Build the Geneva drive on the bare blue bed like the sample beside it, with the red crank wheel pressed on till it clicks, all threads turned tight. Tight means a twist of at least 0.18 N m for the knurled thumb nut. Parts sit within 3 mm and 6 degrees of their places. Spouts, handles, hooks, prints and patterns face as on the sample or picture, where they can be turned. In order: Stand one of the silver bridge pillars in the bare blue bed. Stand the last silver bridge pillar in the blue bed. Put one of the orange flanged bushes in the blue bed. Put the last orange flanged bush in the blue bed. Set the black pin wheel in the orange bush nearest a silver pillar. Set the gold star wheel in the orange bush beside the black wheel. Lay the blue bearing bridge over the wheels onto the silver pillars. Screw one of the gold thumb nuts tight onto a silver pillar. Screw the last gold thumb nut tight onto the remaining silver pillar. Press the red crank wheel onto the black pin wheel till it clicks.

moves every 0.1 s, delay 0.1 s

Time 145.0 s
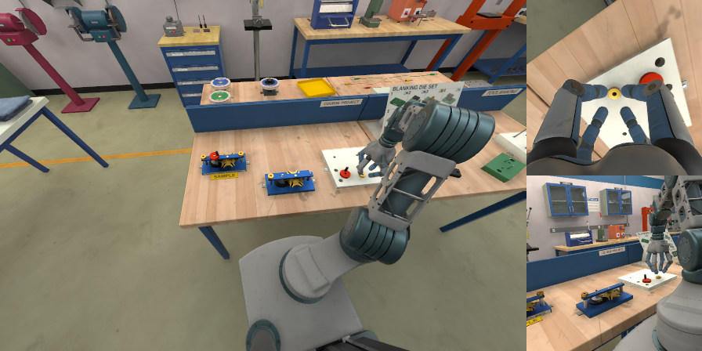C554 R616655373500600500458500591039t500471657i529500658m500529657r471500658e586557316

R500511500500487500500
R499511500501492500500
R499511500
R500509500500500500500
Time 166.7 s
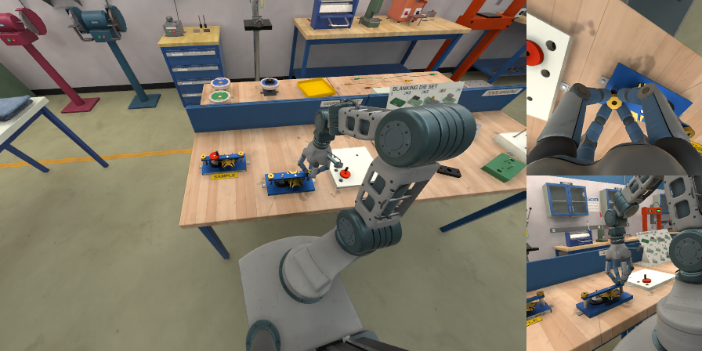C554 R553652368500600500404500529020t500480657i520500657m500520657r481500658e565550307

R500500500500555500500
R500500500500555500500
R500500500500555500500
R500500500500555500500
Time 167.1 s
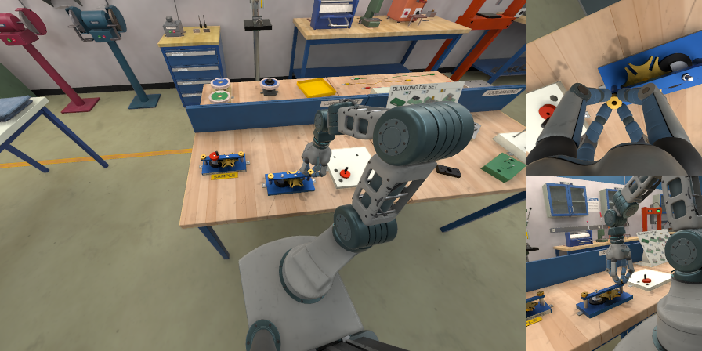C554 R553652368500600500456500590020t500480657i520500657m500520657r481500658e564549308

R500499500500555500500e501501499
R500500500500555500500
R500500500501555500500
R499500500500556500500
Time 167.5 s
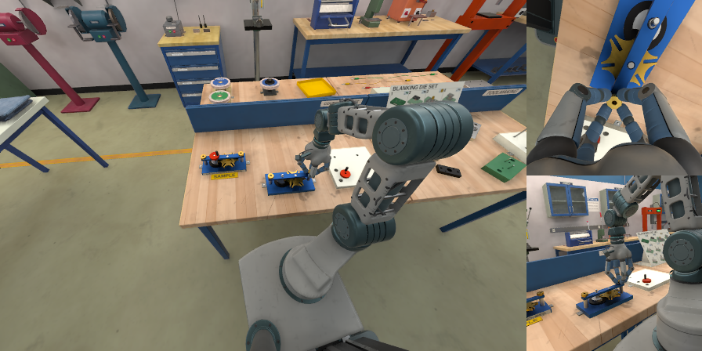C554 R553651368500600500535500594020t500480657i520500657m500520657r481500658e564549308

R500499500500556500500
R500500500500555500500
R500500500501555500500
R500500500501555500500e499499499
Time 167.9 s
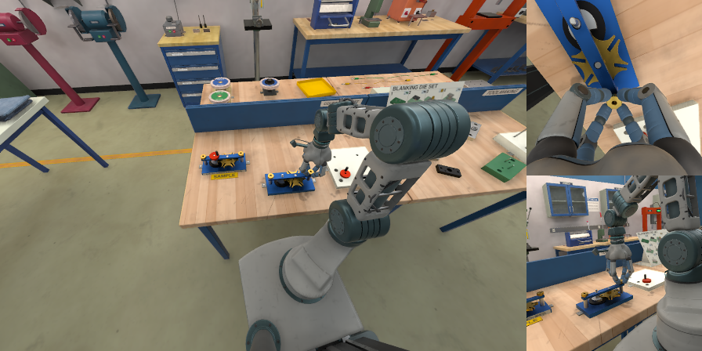C554 R553651368500600499593500538020t500480657i520500657m500520657r481500658e562549308

R500500500500555500500
R500499500500555500500
R500500500500556500500
R500500500500554500500
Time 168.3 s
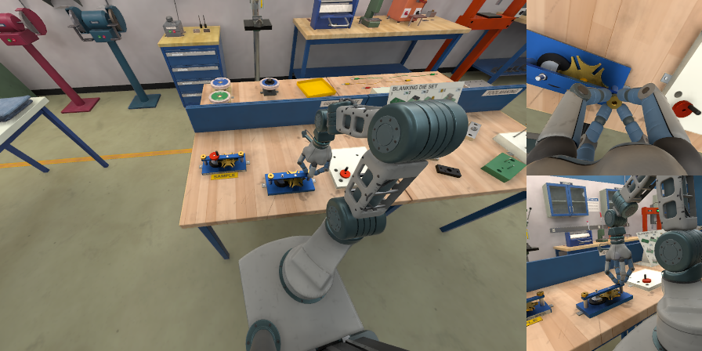C554 R553652368500600500591500458020t500480657i520500657m500520657r481500658e561548308

R500499500500545500500
R500500500500533499500e500500499
R500500500500518499500
R500499500500506500500
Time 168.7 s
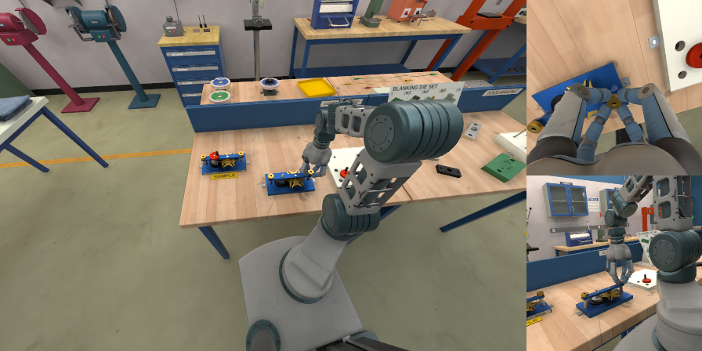C554 R553652368500600500546500411020t500480657i520500657m500520657r481500658e560548307

Rt500509496i486499493m500486493r515499493
Rt500507497i489499494m500489494r512499494
Rt500505498i492499496m500492496r509499496
R500500500500496500500t500502500i497500499m500497499r503500499
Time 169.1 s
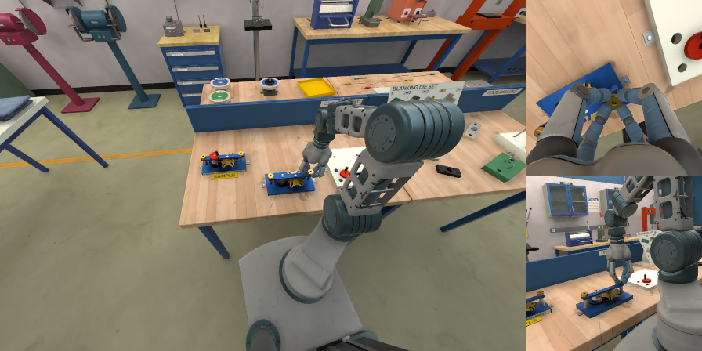C554 R553652368500600500541500409021t500480657i520500657m500520657r481500658e560548308

R500500500500491500500t500499500i501500500m500501500r499500500
R500500500500482500500t500497500i503500500m500503500r497500500
R500500500500472500500t500495499i505500499m500505499r495500499
R500500500500460500500t500494499i506500499m500506499r493500499
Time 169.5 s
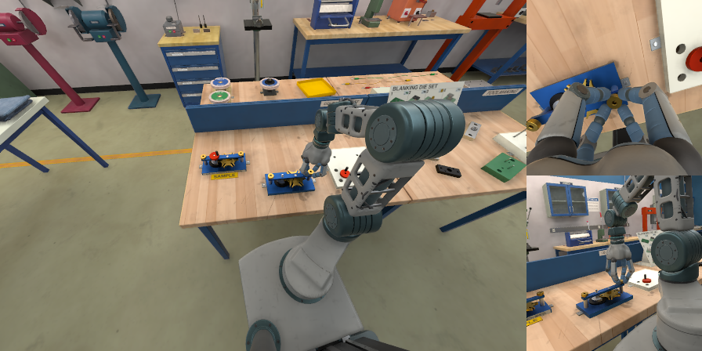C554 R553652368500600500558500419026t500478657i523500657m500522658r478500658e560548308

R500500500500450500500t500496500i504500500m500504500
R500500500500446500500r497500500
R500500500500446500500
R500500500500446500500
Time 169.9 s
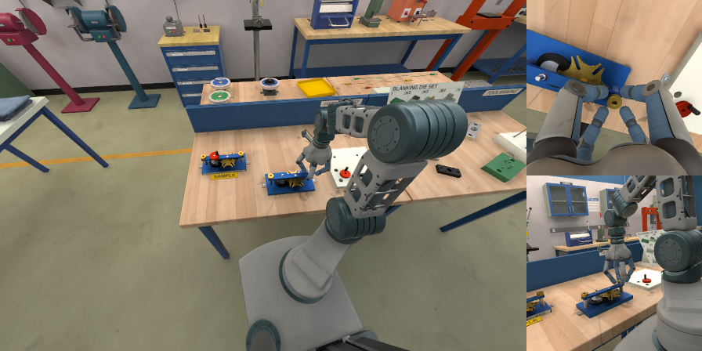C554 R553652368500600500598500478035t500473657i527500657m500527657r472500657e561548308

R500500500500446500500r501500500
R500500500500446500500
R500499500500446500500
R500500500499446500500
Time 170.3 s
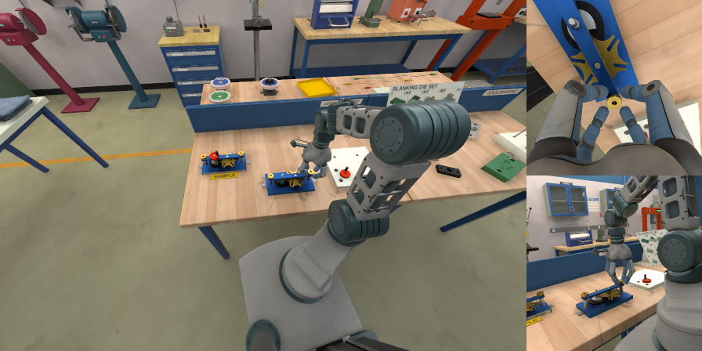C554 R553652368501600500584499555035t500473657i527500657m500527657r473500657e562549307

R500500500499446500500
R500500500500445500500
R500500500500445500500
R500500500500446500500
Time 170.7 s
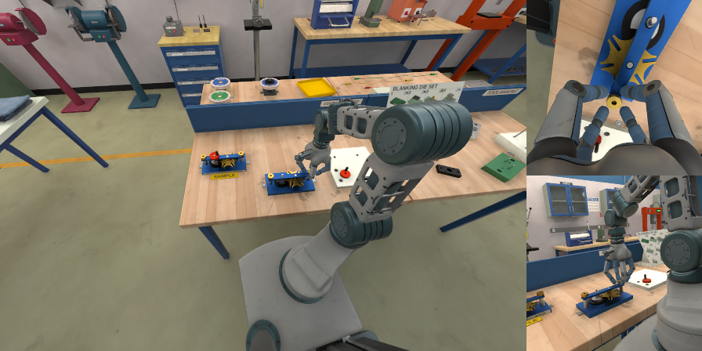C554 R553651368500600500518500598035t500473657i527500657m500527657r473500657e563549307

R500500500499446500500
R500500500499446500500e505502500
R500500500500446500500
R500500499500446500500
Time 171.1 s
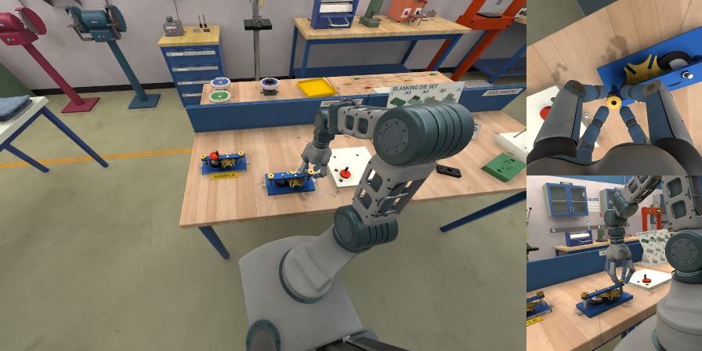C554 R553652368500600500441500581035t500473657i527500657m500527657r473500657e564550308

R499500500500446500500
R500500501500446500500
R501500500500446500500
R500500500500446500500
